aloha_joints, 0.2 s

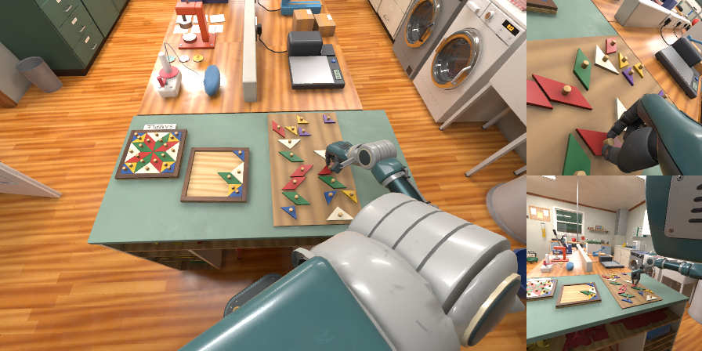R joints -34 35 31 106 48 -52 -8, 335 -465 33, -1 -1 -100, 99 -14 0, 1, tips 15 34 125, 16 58 127, 6 43 74, -10 40 66, -22 39 60. Torso joints 851. Base. Head -32 60. Camera 107 -40 695, 42 -26 -87, -52 -85 0
[-0.586, 0.614, 0.536, 1.851, 0.837, -0.899, -0.133, 0.02, 0.015, 0.034, 0.125, 0.016, 0.058, 0.127, 0.006, 0.043, 0.074, -0.010, 0.040, 0.066, -0.022, 0.039, 0.060, 0.851, 0.000, 0.000, 0.000, -0.551, 1.052]

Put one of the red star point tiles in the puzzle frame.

[-0.588, 0.616, 0.539, 1.856, 0.837, -0.904, -0.131, 0.00, 0.015, 0.038, 0.124, 0.016, 0.053, 0.124, 0.006, 0.043, 0.072, -0.010, 0.040, 0.063, -0.021, 0.039, 0.057, 0.851, 0.000, 0.000, 0.000, -0.551, 1.052]
